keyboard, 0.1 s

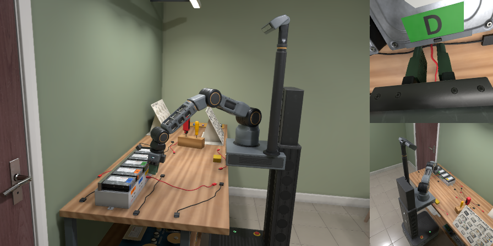R -142 523 1334, -16 99 3, 19 0 98, 20. Base. Camera 598, 1 20 98, 100 -3 0

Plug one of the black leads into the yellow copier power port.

> d6 r12 w3 e7 z16
